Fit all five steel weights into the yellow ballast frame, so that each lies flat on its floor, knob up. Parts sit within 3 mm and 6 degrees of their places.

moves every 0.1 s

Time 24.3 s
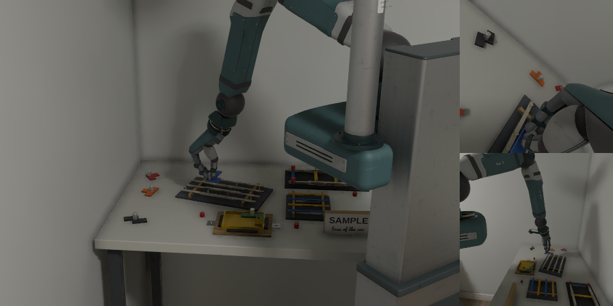C522 R488676647523597509411517542004t515537624i521556626m504556625e527537613

R471500442503477496500
R471501442503477497500
R471501441504476497500
R472503441504476497500
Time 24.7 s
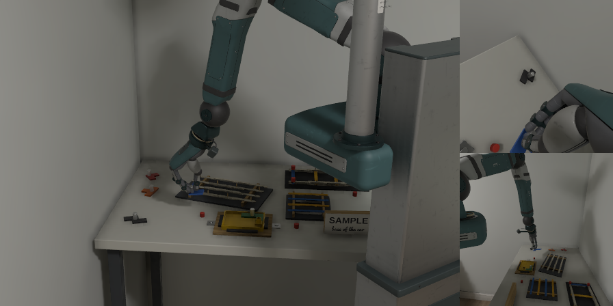C522 R477676624522595522403520511004t515537624i521556626m504556625e518536600

R474512446503478498500
R478524454503481498500
R486531470502488499500
R493530486
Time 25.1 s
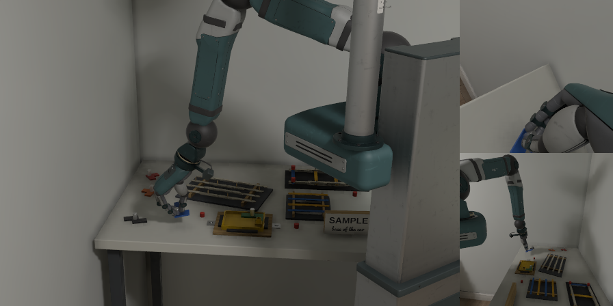C522 R470686609519593530403523490004t515537624i521556626m504556625e510543591

R498519495500499500500
R500508498
hold
hold
